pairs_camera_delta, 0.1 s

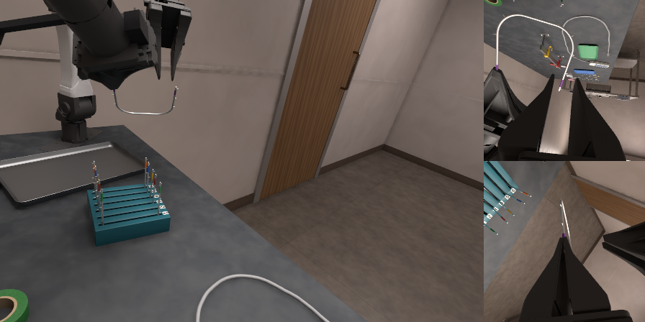R -206 -122 436, 5 29 96, -15 -94 29, 1. L -148 -169 538, 15 94 -30, 91 -1 42, 22. Camera 1231, 20 -89 -42

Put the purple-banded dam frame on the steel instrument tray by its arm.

R: grip=-1 | L: position x=+4 y=+12 z=-6 rotation rx=-0.1 ry=+1.6 rz=-0.1
